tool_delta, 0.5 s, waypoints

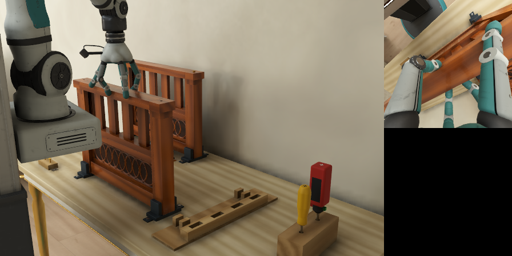R -236 296 1366, 0 100 0, 74 0 67, 62, tips 0 -35 146, 103 -36 137, 22 34 146, -22 35 147, -97 -36 140. Base. Camera 650, 0 30 95, 100 1 0

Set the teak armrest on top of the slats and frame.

R500500498500500500518t500488500i505500496m508506500r492506500l493501496
